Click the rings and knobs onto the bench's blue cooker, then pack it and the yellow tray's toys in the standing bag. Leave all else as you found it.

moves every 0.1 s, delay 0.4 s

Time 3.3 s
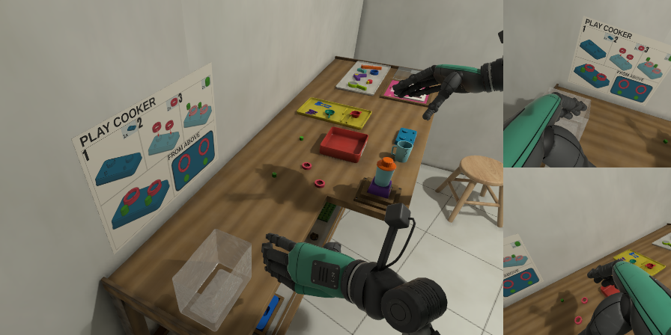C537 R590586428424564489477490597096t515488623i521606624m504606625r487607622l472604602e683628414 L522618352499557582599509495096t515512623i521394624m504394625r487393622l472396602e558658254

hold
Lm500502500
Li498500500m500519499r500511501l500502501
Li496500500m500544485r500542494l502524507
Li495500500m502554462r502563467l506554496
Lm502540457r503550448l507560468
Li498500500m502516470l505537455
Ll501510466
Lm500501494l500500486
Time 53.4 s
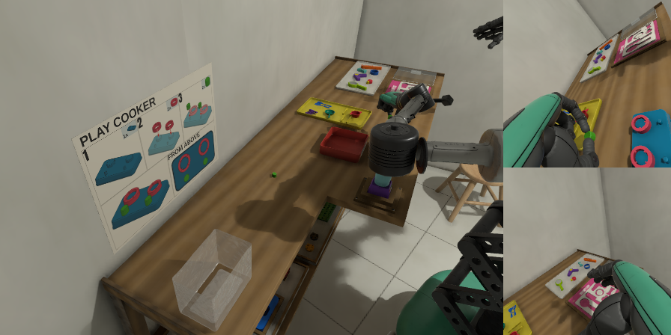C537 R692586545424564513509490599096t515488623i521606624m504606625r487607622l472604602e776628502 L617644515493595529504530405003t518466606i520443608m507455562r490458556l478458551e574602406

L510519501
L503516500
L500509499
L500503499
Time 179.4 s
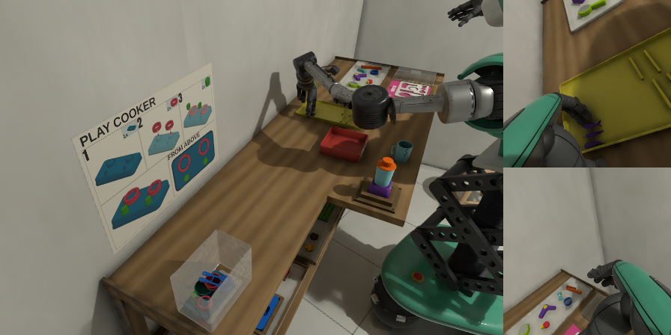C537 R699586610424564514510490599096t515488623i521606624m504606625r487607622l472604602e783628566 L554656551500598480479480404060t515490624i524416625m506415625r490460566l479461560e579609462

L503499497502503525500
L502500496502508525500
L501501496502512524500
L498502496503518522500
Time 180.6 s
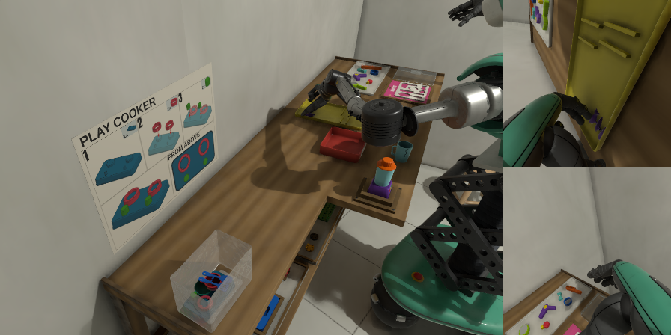C537 R699586609424564514510490599096t515488623i521606624m504606625r487607622l472604602e783628567 L550655548435572524446479418060t515490624i523415625m506416626r490460566l479461560e579606437

L498491500485482485500
L496491500483483482500
L495492500481484481500
L495492500481488482500
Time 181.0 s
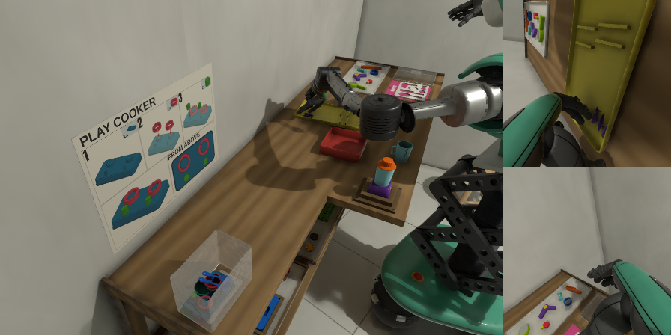C537 R699586610424564514510490599096t515488623i521606624m504606625r487607622l472604602e783628567 L548653548442579517444475421060t515490624i524416625m506416626r490460566l479461560e578604440

L495491501483493484500
L495491499487497489500
L495492497491499493500
L496495495495500497500
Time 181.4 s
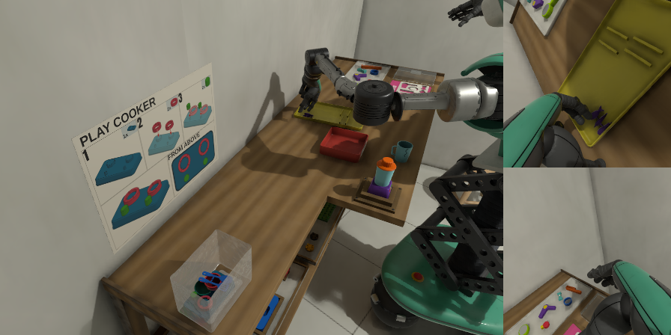C537 R699586610424564514510490599096t515488623i521606624m504606625r487607622l472604602e783628567 L547650546464592482456467417060t515490624i524416625m506416626r490460566l479461560e577602455

L496498495
L497502496501500500500
L497506498503500499500
L498508500503500499500
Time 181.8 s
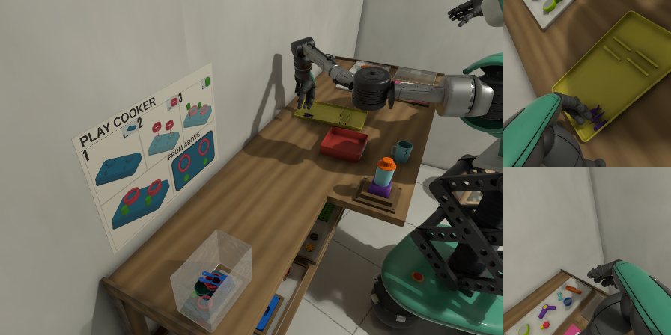C537 R699586610424564514510490599096t515488623i521606624m504606625r487607622l472604602e783628567 L546647545480591465454459421060t515490624i524416625m506416626r490460566l479461560e580599471

L499507501501500499500
L500504502
hold
hold
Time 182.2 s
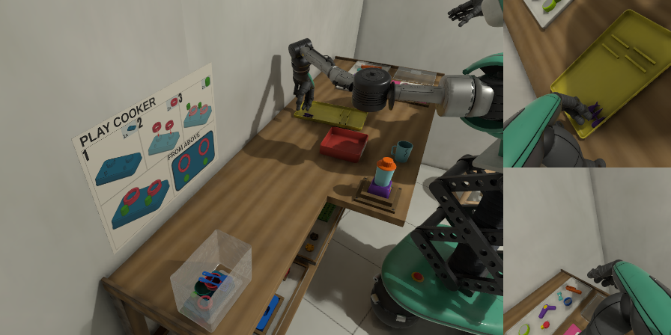C537 R699586610424564514510490599096t515488623i521606624m504606625r487607622l472604602e783628567 L545648544481592467453462420060t515490624i524416625m506416626r490460566l479461560e580600470

hold
L503501502503500498500
L506503505506499495500e499501495
L508504506507499493500
L508504507508498493500
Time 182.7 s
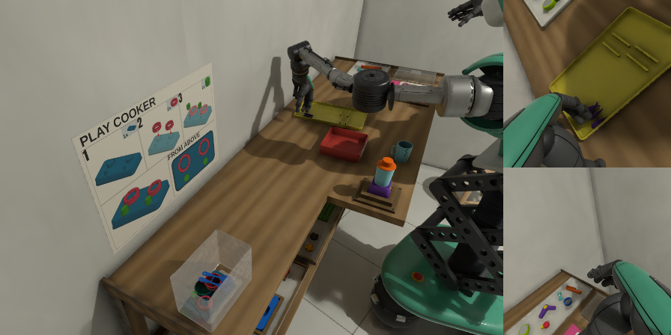C537 R699586610424564514510490599096t515488623i521606624m504606625r487607622l472604602e783628567 L545650545481593467453462420060t515490624i524416625m506416626r490460566l479461560e580601471

L508505506507498494500
L506503505506499495500
L504501503
L501500501
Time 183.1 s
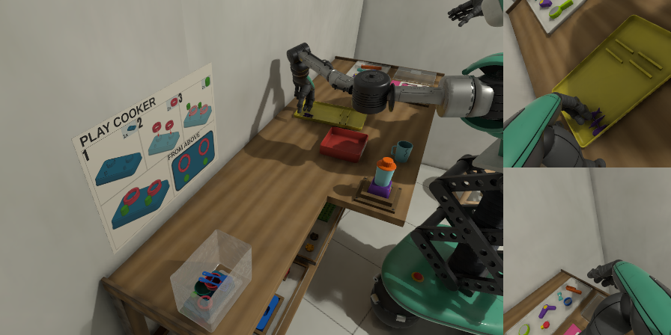C537 R699586610424564514510490599096t515488623i521606624m504606625r487607622l472604602e783628566 L548651547489596475451472417060t515490624i524416625m506416626r490460566l479461560e580602469

hold
hold
hold
L500501499
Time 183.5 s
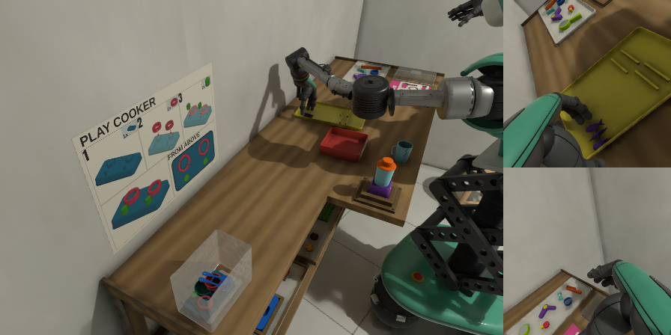C537 R699586610424564514510490599096t515488623i521606624m504606625r487607622l472604602e783628566 L550653549494598481451481415060t515490624i524416625m506416626r490460566l479461560e580604468

L500503499500500499500
L500505499
L501505500
L501505500
L500505500
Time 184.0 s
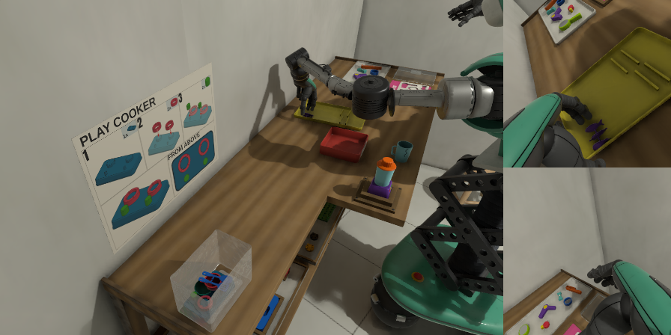C537 R699586610424564514510490599096t515488623i521606624m504606625r487607622l472604602e783628566 L550653549495598481451481415060t515490624i524416625m506416626r490460566l479461560e580604468

L500505500
L500505500
L500500500m500499500
L499499499
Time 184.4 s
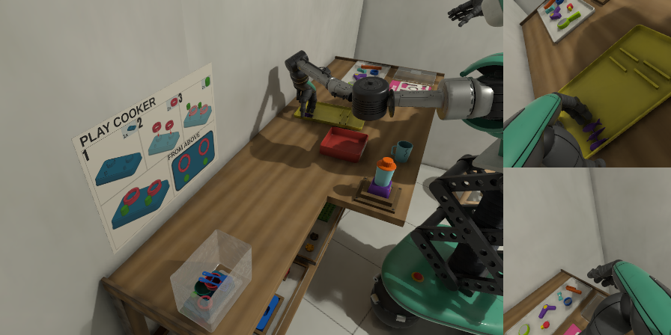C537 R699586610424564514510490599096t515488623i521606624m504606625r487607622l472604602e783628566 L550656549495598481451481415060t515490624i524416625m506416626r490460566l479461560e580605468

hold
hold
hold
hold
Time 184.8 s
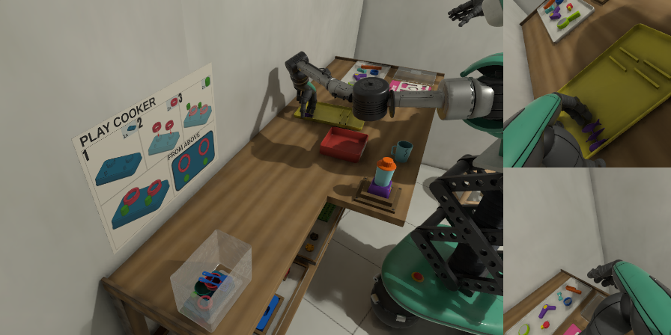C537 R699586610424564514510490599096t515488623i521606624m504606625r487607622l472604602e783628566 L550656549495598481451482415060t515490624i524416625m506416625r490460566l479461560e580605468

L500499498
L499499496499500500500
L499499495499498500500
L499499495500496500500
L500500496500495500500
L501501497500493500500
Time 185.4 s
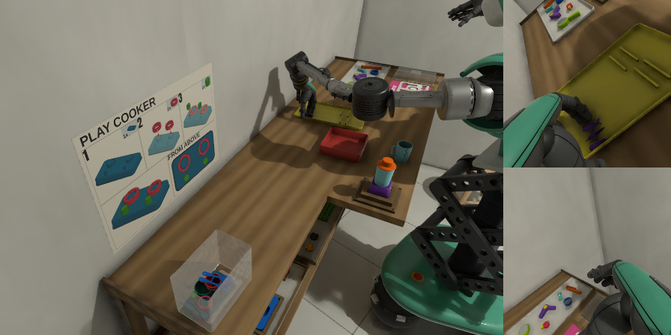C537 R699586610424564514510490599096t515488623i521606624m504606625r487607622l472604602e783628566 L550656549495598481451481415060t515490624i524416625m506415625r490460566l479461560e580605467

L501501497500492500500
L502501497500491500500
L502501497500490500500m500501500
L502500497499489500500
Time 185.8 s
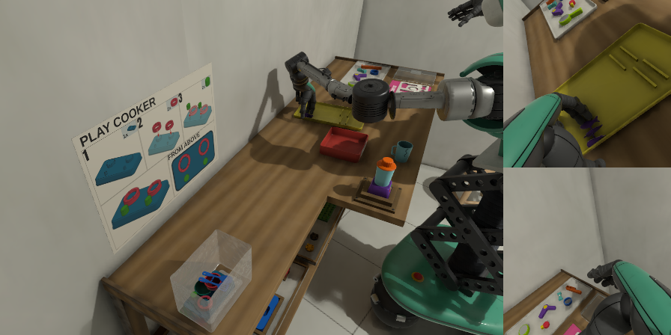C537 R699586610424564514510490599096t515488623i521606624m504606625r487607622l472604602e783628566 L550656547496598480455481413060t515490624i524416625m506415625r490460566l479461560e579605465

L503498497499486500500
L504498498500485501500
L504497498501485503500
L505497498501485507500
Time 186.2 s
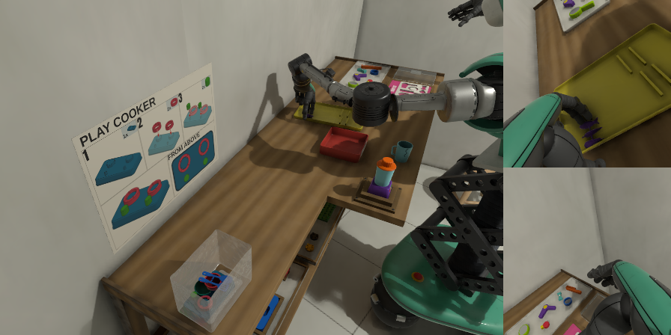C537 R699586610424564514510490599096t515488623i521606624m504606625r487607622l472604602e783628566 L551656546499598480467481407060t515490624i524416625m506415625r490460566l479461560e578606460

L505497498500489514500
L505498498500494520500e499491485
L505499498500499523500
L504500497499504524500
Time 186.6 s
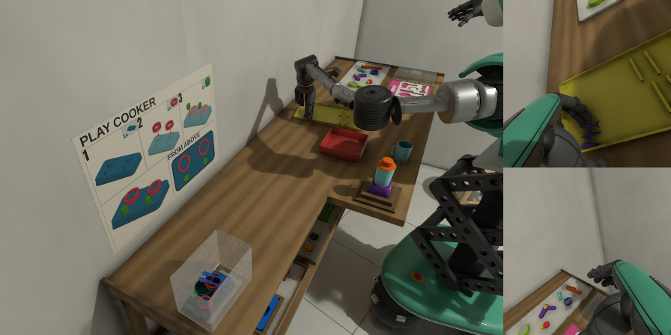C537 R699586610424564514510490599096t515488623i521606624m504606625r487607622l472604602e783628566 L552656545501598480488481403060t515490624i524416625m506415625r490460566l479461560e578605454

L503501497499508525500
L501500497500512525500
L499501495501518522500
L495502494502524518500
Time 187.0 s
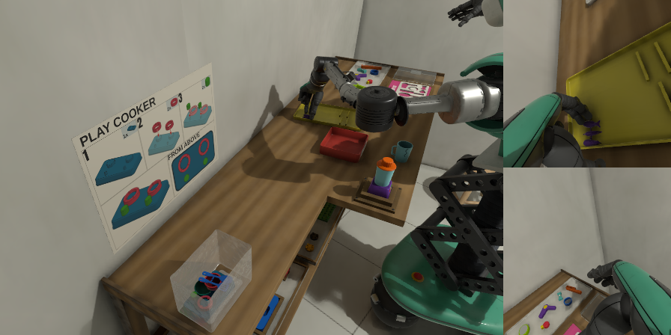C537 R699586610424564514510490599096t515488623i521606624m504606625r487607622l472604602e783628566 L553655544478595480504481402060t515490624i524416625m506416625r490460566l479461560e577602447

L492502494502529512500
L490501494501532507500i499500500
L489500496498530504500
L490498498496523502500
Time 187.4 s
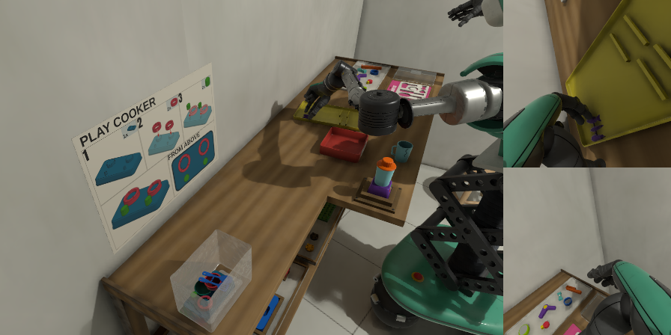C537 R699586610424564514510490599096t515488623i521606624m504606625r487607622l472604602e783628566 L552655543443581488493481402060t515490624i524416625m506416625r490460566l479461560e578603441

L494496500494508496500e498494506
L497494500493493490500e496493514
L499492499490485486500
L498491499487482483500
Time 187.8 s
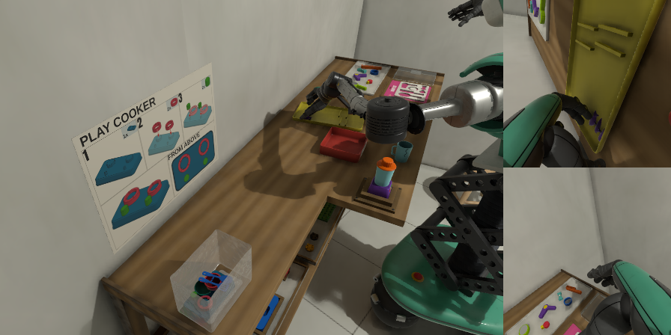C537 R699586609424564514510490599096t515488623i521606624m504606625r487607622l472604602e783628566 L548655542434572519451477416060t515490624i523416625m506416625r490460566l479461560e580601432

L496491499484483481500
L495492500483485480500
L495492500484488480500
L495491500485492482500
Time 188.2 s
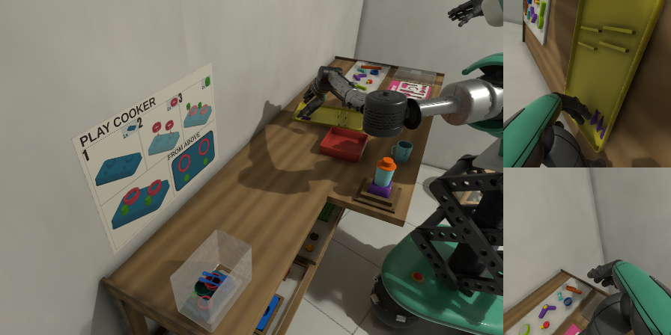C537 R699586610424564514510490599096t515488623i521606624m504606625r487607622l472604602e783628566 L547652541445583503456474414060t515490624i523416625m506416625r490460566l479461560e578599440

L495491498488497487500
L496492497491500493500
L496495495495500497500
L497498494
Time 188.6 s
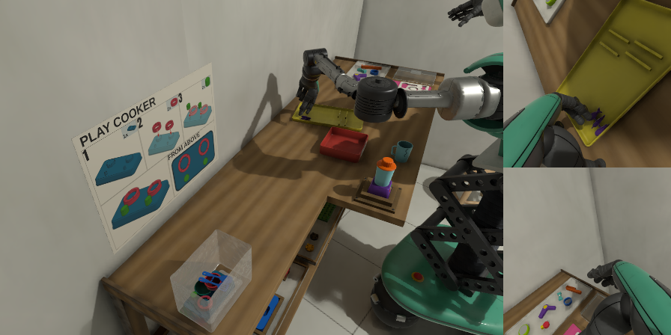C537 R699586610424564514510490599096t515488623i521606624m504606625r487607622l472604602e783628566 L546649539474593473464465413060t515490624i523416625m506416625r490460566l479461560e577597457

L497502495502500499500
L497506498503500499500
L498508500
L499507502501500500500
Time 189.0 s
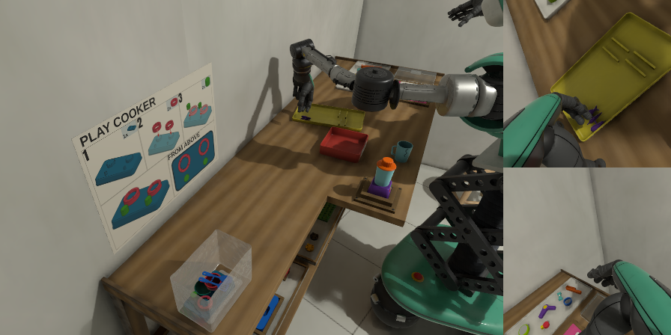C537 R699586610424564514510490599096t515488623i521606624m504606625r487607622l472604602e783628566 L545647538483591463461459417060t515490624i523416625m506416625r490460566l479461560e578596463

L500504502
hold
hold
L500500501504499499500
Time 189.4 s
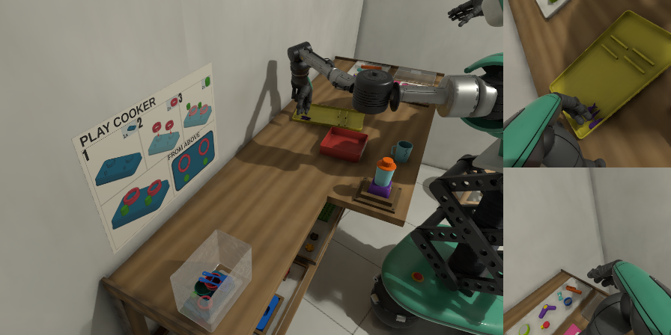C537 R699586609424564514510490599096t515488623i521606624m504606625r487607622l472604602e783628566 L543649537484592465461462416060t515490624i523416625m506416625r490460566l479461560e578597462

L501501503508499497500e499500490
L501501503511498495500
L502501504514497494500
L502502505515497494500
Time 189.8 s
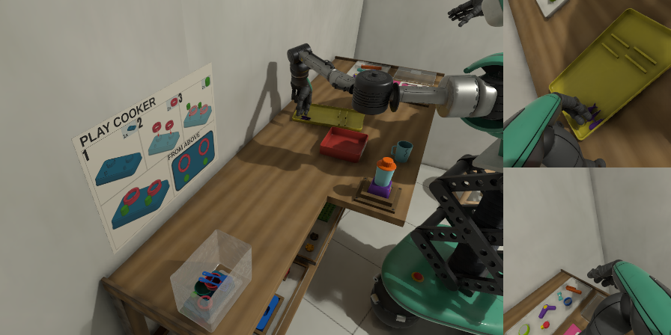C537 R699586610424564514510490599096t515488623i521606624m504606625r487607622l472604602e783628566 L543650537484593466461462416060t515490624i523416625m506416625r490460566l479461560e578598462

L501502505516497494500
L501502505516497494500
L501502504515497494500
L501504504513497495500
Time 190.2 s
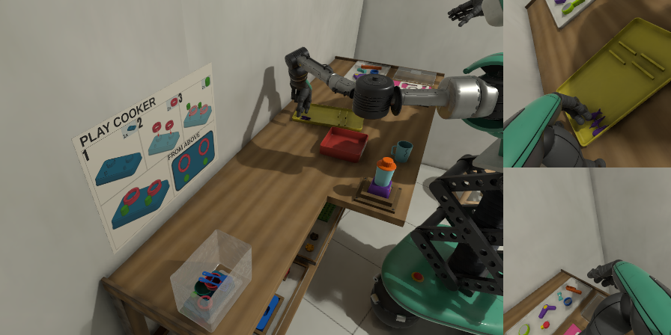C537 R699586610424564514510490599096t515488623i521606624m504606625r487607622l472604602e783628566 L544651540491598480462478410060t515490624i523416625m506416625r490460566l479461560e577599457

L502506504511498496500
L502509504507499497500
L502511504
L503508507500501500500
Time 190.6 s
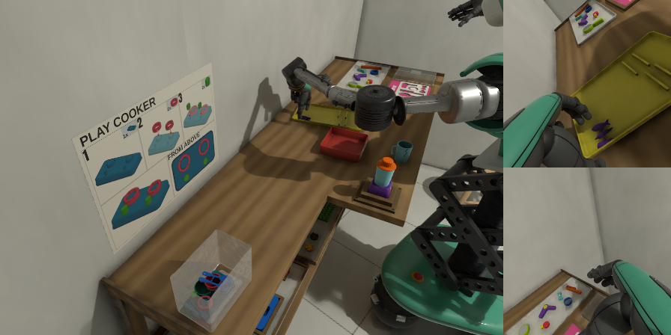C537 R699586610424564514510490599096t515488623i521606624m504606625r487607622l472604602e783628566 L545652543501600503465503407060t515490624i523416625m506416625r490460566l479461560e578604450

L504502510500502500500
L505500511500504500500
L506500512500505500500
L506500513500506500500
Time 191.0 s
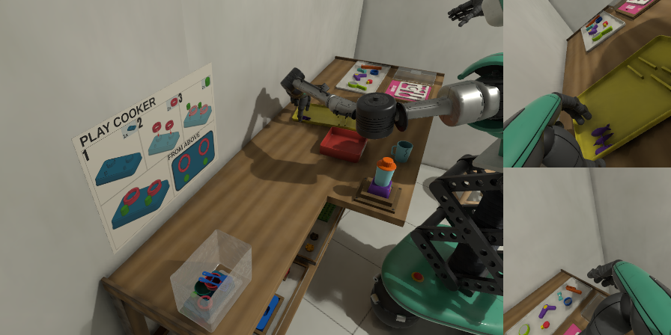C537 R699586610424564514510490599096t515488623i521606624m504606625r487607622l472604602e783628566 L546656545505599513467514407060t515490624i523416625m506416625r490460566l479461560e578608448

L506499513500506500500
L506499513500506500500
L506499512500506501500
L506499511500505500500
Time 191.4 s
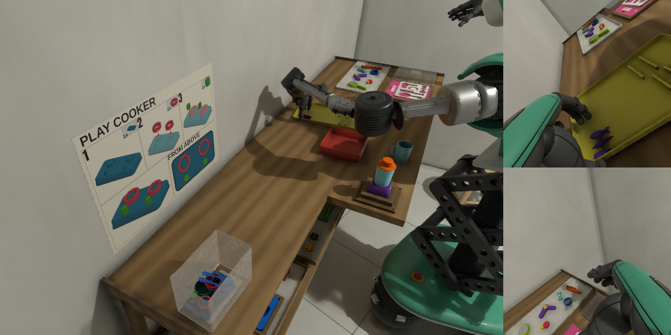C537 R699586610424564514510490599096t515488623i521606624m504606625r487607622l472604602e783628566 L548656549506599513462514409060t515491624i523416625m506416625r490460566l479461560e578608453

L505500509500504500500
L504500506500503500500e501497508
L502500504
L501499502500501500500
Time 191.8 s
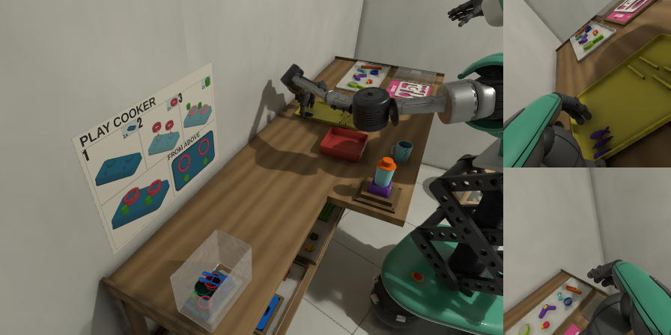C537 R699586610424564514510490599096t515488623i521606624m504606625r487607622l472604602e783628566 L551656555507599512454514413060t515491624i523416625m506416625r490460566l479461560e579609460

hold
hold
L500500500
L500499500
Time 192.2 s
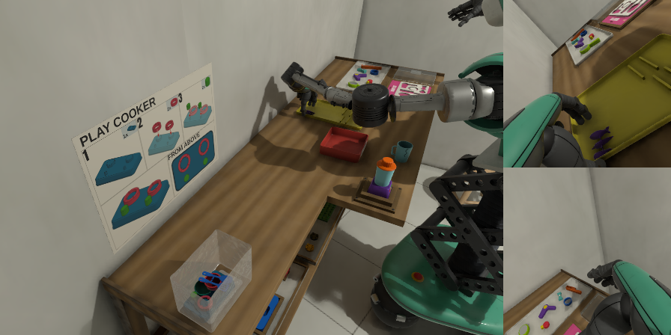C537 R699586610424564514510490599096t515488623i521606624m504606625r487607622l472604602e783628566 L552656558507599512450514415060t515491624i523416625m506416625r490460566l479461560e580608464

L501493497500499500500
L502487494500497500500
L502489494498490500500
L502494496495483499500
L503498498494478499500
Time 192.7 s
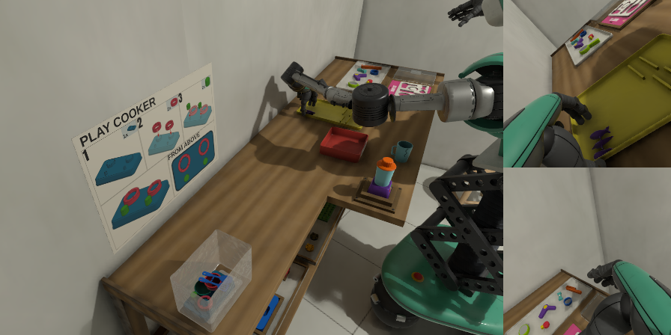C537 R699586610424564514510490599096t515488623i521606624m504606625r487607622l472604602e783628566 L553656558507599511449514415060t515491624i523416625m506416625r490460566l479461560e580608465

L504499498494477499500
L504498497495477499500e498488483
L505498497495476499500
L505499497494476499500
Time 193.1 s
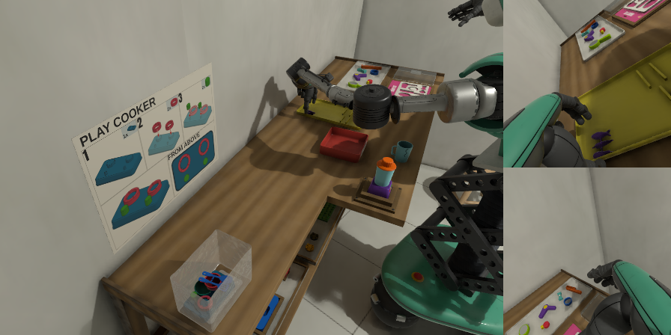C537 R699586610424564514510490599096t515488623i521606624m504606625r487607622l472604602e783628566 L553652556506600507470509405060t515491624i523416625m506416625r490460566l479461560e578605456

L505500496494477499500
L505499497494477499500
L505499497494476499500
L505499497494476499500
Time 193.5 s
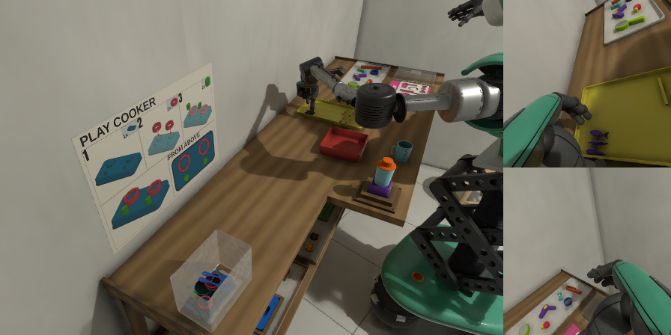C537 R699586610424564514510490599096t515488623i521606624m504606625r487607622l472604602e783628566 L555652554506600502501502400060t515491624i523416625m506416625r490460566l479461560e577602451

L505499496494476499500
L505499496494476499500e499491508
L504500496494477499500
L504499497495479499500
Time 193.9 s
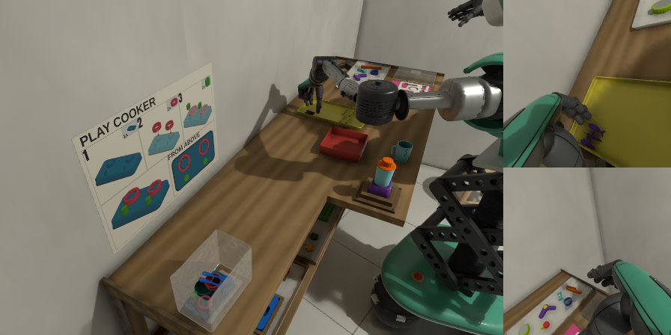C537 R699586610424564514510490599096t515488623i521606624m504606625r487607622l472604602e783628566 L557652552508600495539492408060t515491624i523416625m506416625r490460566l479461560e577598449

L504499498495482499500
L503499498496486499500
L502499498497489500500
L501500499498494500500
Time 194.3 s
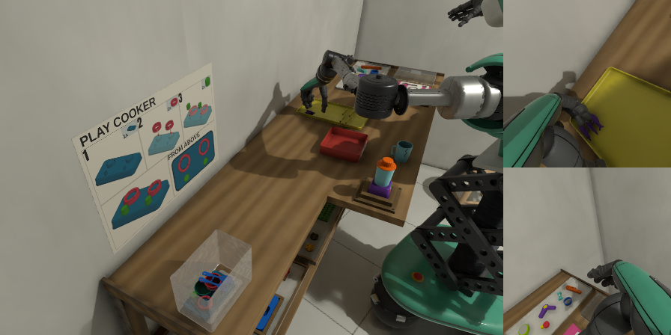C537 R699586610424564514510490599096t515488623i521606624m504606625r487607622l472604602e783628567 L559652551512599491564485425060t515491624i523416625m506416625r490460566l479461560e577595451

hold
hold
hold
hold
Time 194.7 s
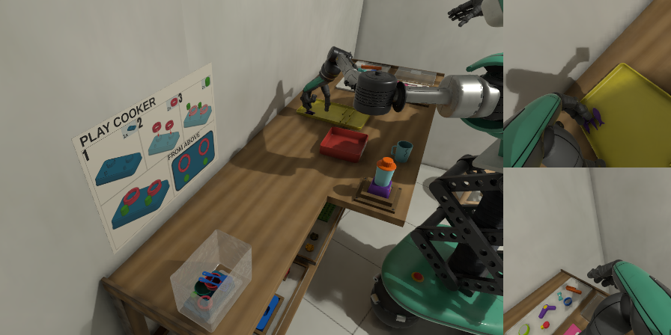C537 R699586610424564514510490599096t515488623i521606624m504606625r487607622l472604602e783628567 L560651550515598489578482440060t515491624i523416625m506416625r490460566l479461560e577595454

L501501501500499500500
L501503502
L500505502500499500500
L500505501
L500504501500499500500
L501504500
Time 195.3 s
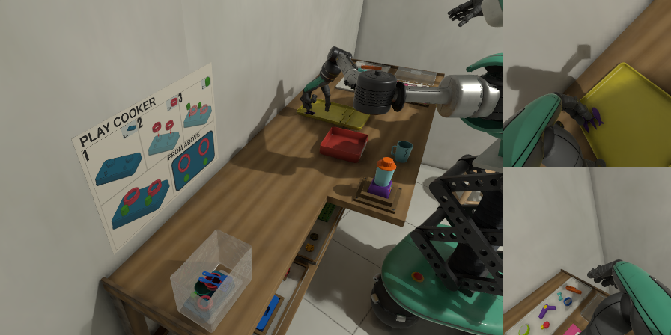C537 R699586610424564514510490599096t515488623i521606624m504606625r487607622l472604602e783628567 L561652550515598488578481441060t515491624i523416625m506416625r490460566l479461560e577595455

L501505500
L500505500
L500499500
L500499499i501499500
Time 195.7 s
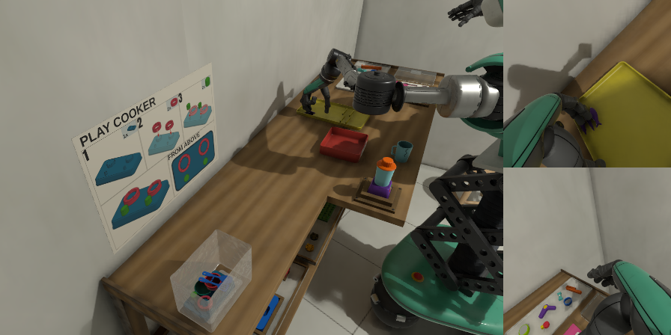C537 R699586610424564514510490599096t515488623i521606624m504606625r487607622l472604602e783628567 L561654551515598488579481442060t515491624i523416625m506416625r490460566l479461560e577596456

Li501499500
hold
hold
hold
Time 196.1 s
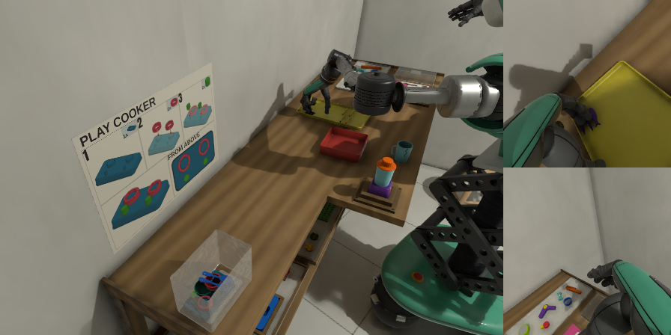C537 R699586609424564514510490599096t515488623i521606624m504606625r487607622l472604602e783628567 L561654551515598489579481442060t515491624i523416625m506416625r490460566l479461560e577596456

L501500501
L503500504
L506501506
L508501506
L508501504500501499500
L508501502500507499500
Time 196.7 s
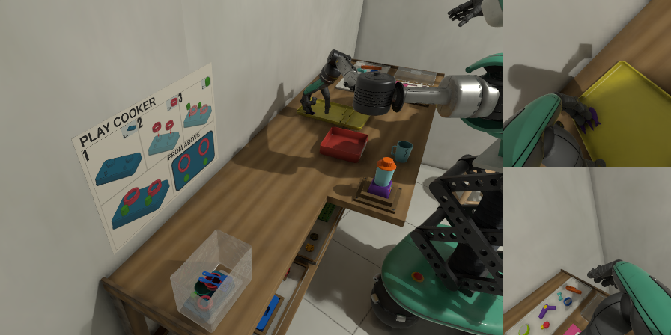C537 R699586610424564514510490599096t515488623i521606624m504606625r487607622l472604602e783628567 L561655551515598489579481442060t515491624i524416625m506416625r490460566l479461560e577596456

L507500499500514500500
L506500496500518500500
L506500495500519499500i499500500
L506500493500518499500
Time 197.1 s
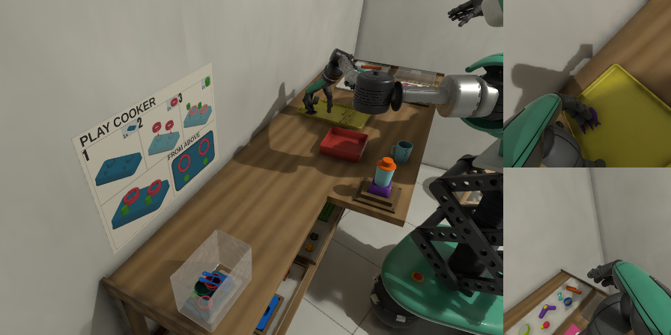C537 R699586610424564514510490599096t515488623i521606624m504606625r487607622l472604602e783628567 L563655553515598489579481442060t515491624i524416625m506416625r490460566l479461560e577596458

L507499493500518500500i500501500
L506499492500518500500
L506499492500518500500
L506500492500518499500
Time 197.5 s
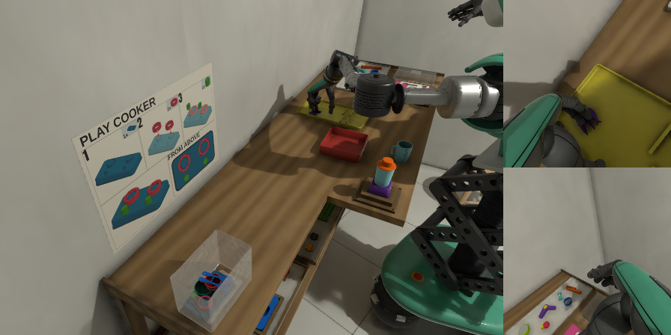C537 R699586610424564514510490599096t515488623i521606624m504606625r487607622l472604602e783628567 L567655552512598485560481422060t515491624i523415625m506416625r490460566l479461560e577597454

L506500492500518499500
L505500492500517500500
L506500493500517500500
L506501493500518499500
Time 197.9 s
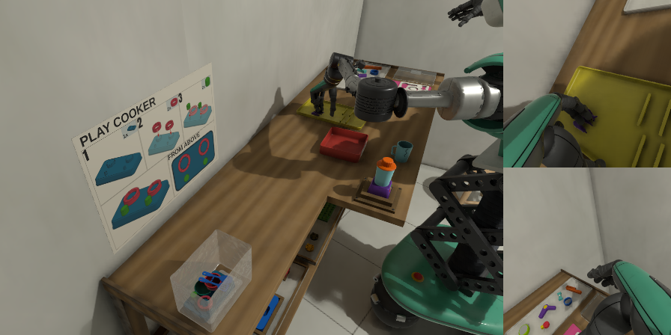C537 R699586610424564514510490599096t515488623i521606624m504606625r487607622l472604602e783628567 L569655549508598482540481411060t515491624i524416625m506416625r490460566l479461560e577598450

L505501494500518499500
L504500495500518500500
L503501495500518500500
L503501496500518499500
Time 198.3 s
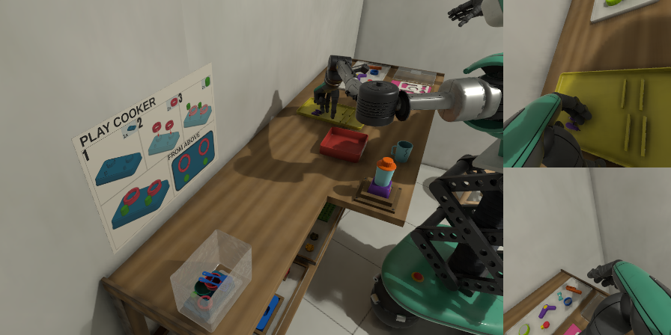C537 R699586610424564514510490599096t515488623i521606624m504606625r487607622l472604602e783628567 L571655545502598481512481403060t515491624i524416625m506416625r490460566l479461560e577599446

L502500497500518499500
L501500498500518500500
L500501498500517500500
L499500500500517500500
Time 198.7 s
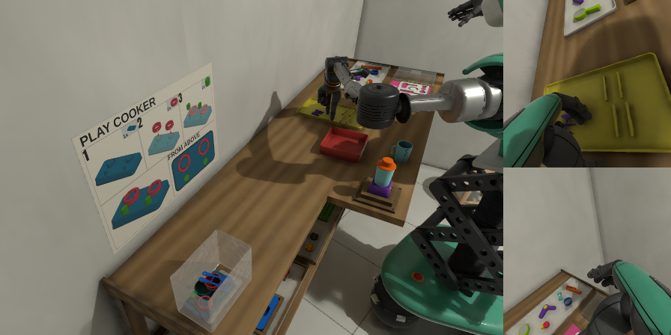C537 R699586610424564514510490599096t515488623i521606624m504606625r487607622l472604602e783628567 L573655543498598481489480403060t515491624i524416625m506416625r490460566l479461560e577600446

L498500501500517500500
L498500501500511500500
hold
hold
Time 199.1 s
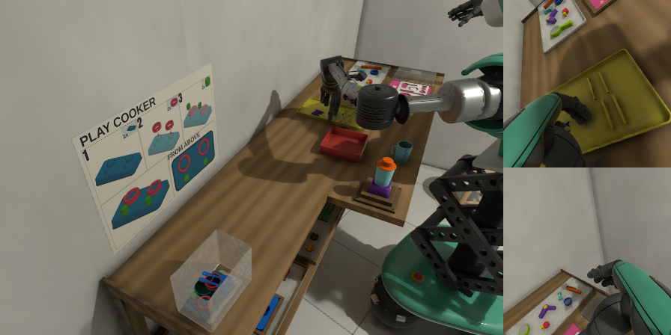C537 R699586610424564514510490599096t515488623i521606624m504606625r487607622l472604602e783628567 L573656542493598482463481409060t515491624i524416625m506416625r490460566l479461560e577601447

hold
L498492502t500495500i500505500m500505500
L497486503501498500500
L496488504502490500500t500495500i500505500m500505500
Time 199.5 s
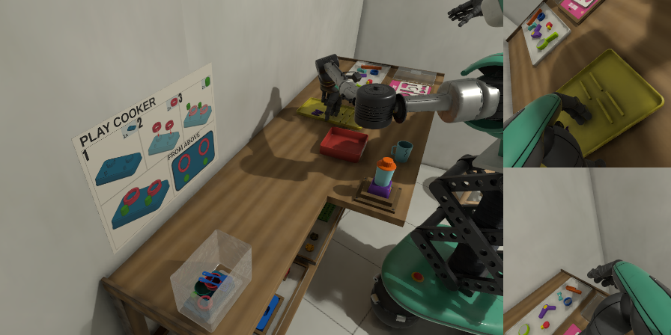C537 R699586610424564514510490599096t515488623i521606624m504606625r487607622l472604602e783628567 L572656542490598483449480416060t515491624i524416625m506416625r490460566l479461560e577602450

L496496503502483500500t500496500i500505500m500505500
L495499504503479501500t500496500
L495501505503477501500t500499500i500501500m500501500
L494501506504476501500t500494500i500503500m500503500r500500498l500500498
